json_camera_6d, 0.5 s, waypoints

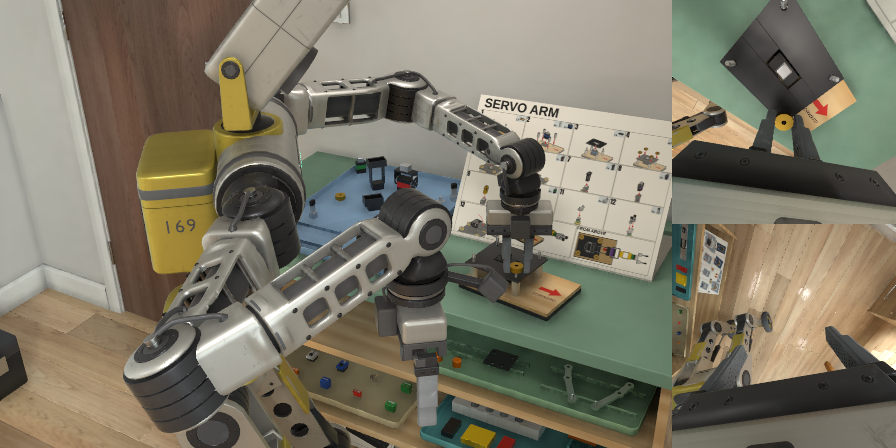R 95 183 991, 6 88 46, 9 46 -88, 110. L 325 74 1535, 6 88 47, 99 1 -13, 23. Base. Camera 876, -6 -88 -46
{"right": {"position": [0.095, 0.183, 0.991], "rotation": [0.994, -0.092, 0.052, 0.089, 0.459, -0.884], "gripper": 0.110}, "left": {"position": [0.325, 0.074, 1.535], "rotation": [0.117, -0.472, 0.874, 0.992, 0.005, -0.130], "gripper": 0.023}, "base": [0.000, 0.000, 0.000]}

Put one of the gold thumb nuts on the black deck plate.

{"right": {"position": [0.095, 0.183, 0.991], "rotation": [0.994, -0.092, 0.052, 0.089, 0.459, -0.884], "gripper": 0.110}, "left": {"position": [0.326, 0.080, 1.538], "rotation": [0.228, -0.468, 0.854, 0.972, 0.058, -0.228], "gripper": 0.012}, "base": [0.000, 0.000, 0.000]}
